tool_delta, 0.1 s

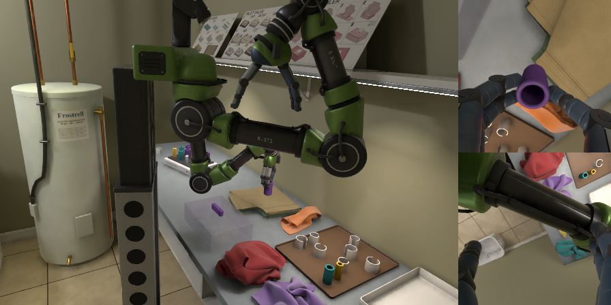R 94 110 708, 0 100 0, 99 0 15, 126, tips 0 -75 146, 12 74 147, -12 74 147. L 210 556 1263, 0 100 -1, 48 1 88, 29, tips 0 23 144, 12 -23 146, -12 -24 146. Base. Camera 1590, 2 32 95, 100 -5 0

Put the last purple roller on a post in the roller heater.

R500500500500500500500 L558540498499501485485t500490497i500508497m500510497 B500500500
